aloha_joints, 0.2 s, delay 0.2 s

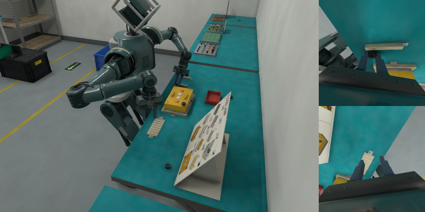R joints 105 100 -94 135 -84 99 -93, 272 -382 154, 1 0 -100, -78 -62 -1, 44. L joints 52 79 -75 134 -88 65 -62, 260 211 26, -16 -41 -90, 93 -36 0, 23. Torso joints 346. Base. Camera 583 -1194 826, -25 78 -57, 95 32 2
[0.912, 1.378, -1.314, 2.342, -1.528, 1.136, -1.083, 0.21, 1.828, 1.742, -1.637, 2.351, -1.472, 1.728, -1.622, 0.40, 0.346, 0.000, 0.000, 0.000]

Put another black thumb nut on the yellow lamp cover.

[1.082, 1.326, -1.267, 2.349, -1.372, 1.301, -1.085, 0.00, 1.827, 1.742, -1.637, 2.349, -1.473, 1.728, -1.623, 0.40, 0.346, 0.000, 0.000, 0.000]
